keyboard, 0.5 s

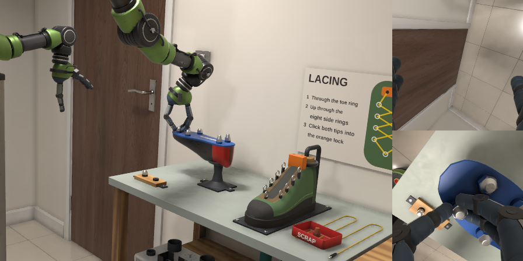R -44 328 1725, 2 100 -1, 100 -2 6, 7, tips 0 -14 144, 12 6 144, -12 15 146. L -448 251 1821, 33 85 41, -52 53 -67, 126, tips 0 75 145, 12 -74 147, -12 -74 147. Base. Camera 1287, 1 19 98, 100 -6 0

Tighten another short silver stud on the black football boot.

R> d1 e60 x7 index 0 1 1
